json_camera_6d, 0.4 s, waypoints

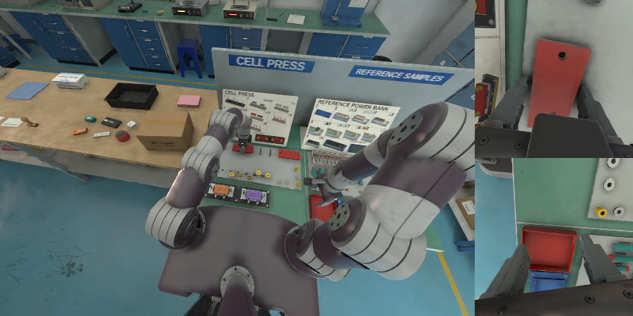R 337 158 669, 1 52 85, -10 -85 52, 67. L 35 -63 975, 0 52 85, -17 84 -51, 68. Base. Camera 1643, 0 -53 -85
{"right": {"position": [0.337, 0.158, 0.669], "rotation": [-0.995, 0.085, -0.046, -0.097, -0.849, 0.520], "gripper": 0.067}, "left": {"position": [0.035, -0.063, 0.975], "rotation": [0.986, 0.141, -0.089, -0.167, 0.843, -0.512], "gripper": 0.068}, "base": [0.000, 0.000, 0.000]}

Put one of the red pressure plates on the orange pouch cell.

{"right": {"position": [0.337, 0.158, 0.669], "rotation": [-0.996, 0.075, -0.047, -0.089, -0.847, 0.524], "gripper": 0.067}, "left": {"position": [0.035, -0.064, 0.975], "rotation": [0.986, 0.141, -0.089, -0.167, 0.843, -0.512], "gripper": 0.051}, "base": [0.000, 0.000, 0.001]}
